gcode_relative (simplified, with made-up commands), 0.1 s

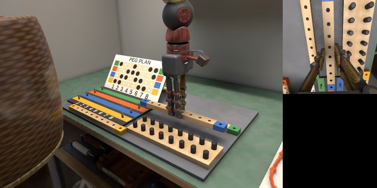R 363 -393 73, 0 -1 -100, -96 27 0, 25. Camera -222 -579 386, 81 43 -39, 45 -89 -6

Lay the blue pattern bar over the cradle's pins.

G91 G1 X3.6 Y23.3 Z1.3 A0.0 B0.0 C0.0 S0.1
